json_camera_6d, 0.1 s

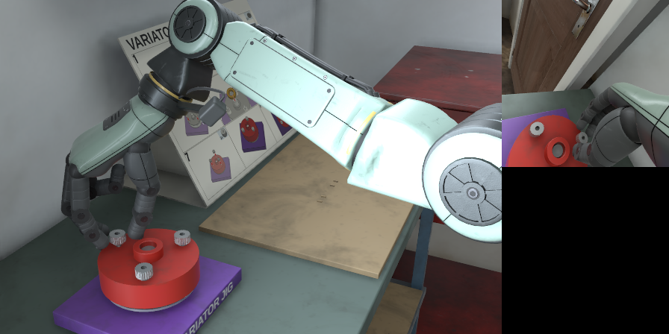R -164 76 722, 0 90 44, -98 10 -19, 22, tips 19 35 149, 31 76 150, 8 76 150, -13 49 78. Camera 1278, 0 -90 -43
{"arm": {"position": [-0.164, 0.076, 0.722], "rotation": [0.214, 0.427, -0.878, -0.977, 0.096, -0.192], "gripper": 0.022, "thumb": [0.019, 0.035, 0.149], "index": [0.031, 0.076, 0.150], "middle": [0.008, 0.076, 0.150], "ring": [-0.013, 0.049, 0.078]}}

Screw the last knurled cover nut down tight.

{"arm": {"position": [-0.165, 0.075, 0.722], "rotation": [0.521, 0.365, -0.771, -0.853, 0.229, -0.469], "gripper": 0.011, "thumb": [0.019, 0.042, 0.149], "index": [0.031, 0.070, 0.150], "middle": [0.008, 0.071, 0.150], "ring": [-0.013, 0.049, 0.079]}}
